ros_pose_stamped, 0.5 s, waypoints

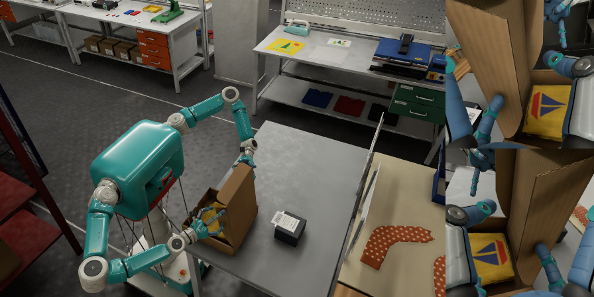R 472 -95 1038, 33 94 -8, 80 -33 -50, 65, tips 0 -42 123, 96 0 108, 0 37 122, -93 0 111. L 479 153 1037, 28 -96 -8, -81 -28 52, 66, tips 0 42 123, 96 0 108, 0 -38 122, -96 0 108. Base. Camera 892 -790 2131, -36 66 -66, 89 46 -3
right_pose: {position: {x: 0.4719, y: -0.0947, z: 1.0382}, orientation: {x: -0.690, y: -0.255, z: -0.432, w: 0.521}}
right_gripper: {position: 0.0653}
right_thumb: {thumb_x: 0.0000, thumb_y: -0.0419, thumb_z: 0.1232}
right_index: {index_x: 0.0963, index_y: 0.0000, index_z: 0.1085}
right_middle: {middle_x: 0.0000, middle_y: 0.0368, middle_z: 0.1223}
right_ring: {ring_x: -0.0929, ring_y: 0.0000, ring_z: 0.1115}
left_pose: {position: {x: 0.4787, y: 0.1531, z: 1.0366}, orientation: {x: 0.687, y: -0.265, z: 0.409, w: 0.539}}
left_gripper: {position: 0.0661}
left_thumb: {thumb_x: 0.0000, thumb_y: 0.0418, thumb_z: 0.1231}
left_index: {index_x: 0.0965, index_y: 0.0000, index_z: 0.1083}
left_middle: {middle_x: 0.0000, middle_y: -0.0377, middle_z: 0.1224}
left_ring: {ring_x: -0.0963, ring_y: 0.0000, ring_z: 0.1081}
base: {forward: 0.0000, left: 0.0000, turn_left: 0.000}

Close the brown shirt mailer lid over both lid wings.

right_pose: {position: {x: 0.4639, y: -0.0967, z: 1.0307}, orientation: {x: -0.623, y: -0.360, z: -0.412, w: 0.559}}
right_gripper: {position: 0.0679}
right_thumb: {thumb_x: 0.0000, thumb_y: -0.0425, thumb_z: 0.1232}
right_index: {index_x: 0.0959, index_y: 0.0000, index_z: 0.1083}
right_middle: {middle_x: 0.0000, middle_y: 0.0399, middle_z: 0.1237}
right_ring: {ring_x: -0.0958, ring_y: 0.0000, ring_z: 0.1086}
left_pose: {position: {x: 0.4714, y: 0.1557, z: 1.0310}, orientation: {x: 0.617, y: -0.367, z: 0.394, w: 0.574}}
left_gripper: {position: 0.0637}
left_thumb: {thumb_x: 0.0000, thumb_y: 0.0419, thumb_z: 0.1231}
left_index: {index_x: 0.0960, index_y: 0.0000, index_z: 0.1090}
left_middle: {middle_x: 0.0000, middle_y: -0.0347, middle_z: 0.1233}
left_ring: {ring_x: -0.0963, ring_y: 0.0000, ring_z: 0.1080}
base: {forward: -0.0002, left: 0.0000, turn_left: 0.000}
